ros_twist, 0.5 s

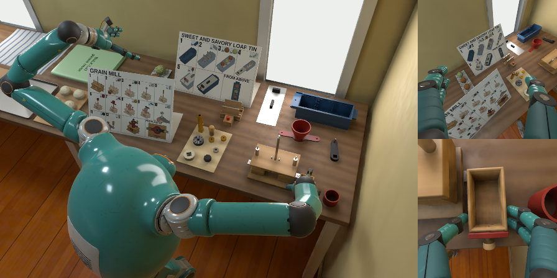R 540 -364 30, 42 17 -89, 37 -93 0, 64, tips 0 -41 146, 12 40 147, -12 40 147. L 341 366 512, 79 -7 -61, -22 -96 -18, 126, tips 0 75 145, 12 -74 147, -12 -74 147. Base. Camera -245 -669 1338, 43 46 -77, 69 -72 -4

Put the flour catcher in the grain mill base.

right_twist: {linear: {x: 0.000, y: 0.000, z: 0.001}, angular: {x: 0.00, y: 0.00, z: 0.00}}
right_gripper: {position: 0.039}
right_thumb: {thumb_x: 0.000, thumb_y: 0.031, thumb_z: -0.006}
right_index: {index_x: 0.000, index_y: -0.023, index_z: -0.003}
right_middle: {middle_x: 0.000, middle_y: -0.023, middle_z: -0.003}
left_twist: {linear: {x: 0.000, y: 0.000, z: 0.000}, angular: {x: 0.00, y: 0.00, z: 0.00}}
left_gripper: {position: 0.126}
left_thumb: {thumb_x: 0.000, thumb_y: 0.000, thumb_z: 0.000}
left_index: {index_x: 0.000, index_y: 0.000, index_z: 0.000}
left_middle: {middle_x: 0.000, middle_y: 0.000, middle_z: 0.000}
cmd_vel: {linear: {x: 0.000, y: 0.000}, angular: {z: 0.000}}
